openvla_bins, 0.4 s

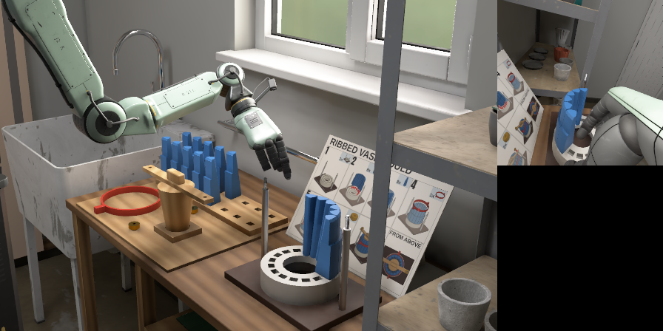R 84 9 1586, 38 85 37, 24 29 -93, 21, tips 20 28 149, 20 85 150, 8 52 88, -14 49 79. Camera 814, 0 -94 -35

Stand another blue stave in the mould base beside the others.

92 112 181 122 36 103 48 128 128 128 128 128 128 128 128 129 128 128 128
